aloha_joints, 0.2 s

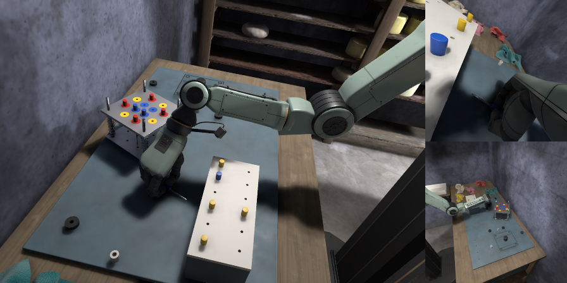R joints -8 29 69 30 -77 -57, 686 200 892, 0 0 -100, 44 90 0, 0, tips 22 41 128, 25 67 131, 8 52 86, -13 49 76. Torso joints 732. Base. Camera 547 664 1493, 5 -75 -66, -98 -17 12
[-0.143, 0.511, 1.203, 0.531, -1.348, -0.989, 0.00, 0.022, 0.041, 0.128, 0.025, 0.067, 0.131, 0.008, 0.052, 0.086, -0.013, 0.049, 0.076, 0.732, 0.000, 0.000, 0.000]

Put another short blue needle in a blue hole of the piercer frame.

[-0.143, 0.513, 1.229, 0.528, -1.372, -0.975, 0.00, 0.022, 0.044, 0.127, 0.025, 0.064, 0.129, 0.008, 0.052, 0.083, -0.013, 0.049, 0.074, 0.732, 0.000, 0.000, 0.000]
